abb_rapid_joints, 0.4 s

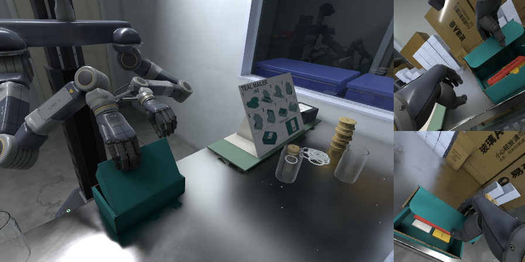R joints 13 57 -53 100 17 -102 47, 538 -51 905, 10 0 -99, 99 0 10, 47, tips 15 16 125, 21 78 125, 4 79 125, -13 77 121, -28 77 110. L joints 62 53 -108 135 -14 -78 69, 447 126 886, 54 -3 -84, -84 5 -54, 30, tips 15 -25 124, 21 -69 125, 4 -70 125, -13 -70 121, -28 -72 109. Torso joints 466. Base. Camera 1009 -255 1275, -62 61 -49, 68 73 5
T_ROB_R: MoveAbsJ [13.5,56.8,-52.7,100.4,17.4,-101.6,47.2], vmax, fine, tool0;
T_ROB_R: g_MoveTo 47.2;
T_ROB_R: Set_thumb [15.0,16.2,124.8];
T_ROB_R: Set_index [20.9,77.8,125.4];
T_ROB_R: Set_middle [4.4,78.9,125.0];
T_ROB_R: Set_ring [-12.9,77.1,121.2];
T_ROB_R: Set_little [-27.9,76.5,109.5];
T_ROB_L: MoveAbsJ [61.8,53.2,-108.3,135.5,-13.5,-78.1,69.4], vmax, fine, tool0;
T_ROB_L: g_MoveTo 29.9;
T_ROB_L: Set_thumb [15.2,-24.6,124.1];
T_ROB_L: Set_index [21.1,-69.1,125.4];
T_ROB_L: Set_middle [4.3,-69.9,125.1];
T_ROB_L: Set_ring [-12.6,-70.1,121.4];
T_ROB_L: Set_little [-27.5,-72.1,109.2];
Set_torso [466.1];
Set_base [0.0,0.0,0.0];

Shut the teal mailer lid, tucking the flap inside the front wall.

T_ROB_R: MoveAbsJ [23.6,41.4,-70.3,113.6,-7.9,-89.1,53.4], vmax, fine, tool0;
T_ROB_R: g_MoveTo 31.9;
T_ROB_R: Set_thumb [16.8,22.3,123.8];
T_ROB_R: Set_index [20.9,75.1,125.3];
T_ROB_R: Set_middle [4.4,78.2,125.0];
T_ROB_R: Set_ring [-12.9,76.0,121.2];
T_ROB_R: Set_little [-27.9,76.4,109.5];
T_ROB_L: MoveAbsJ [86.2,63.6,-112.8,137.2,-9.3,-58.5,71.6], vmax, fine, tool0;
T_ROB_L: g_MoveTo 30.7;
T_ROB_L: Set_thumb [15.3,-24.5,124.2];
T_ROB_L: Set_index [21.1,-69.3,125.4];
T_ROB_L: Set_middle [4.4,-70.1,125.1];
T_ROB_L: Set_little [-27.6,-71.9,109.2];
Set_base [0.0,0.2,0.0];
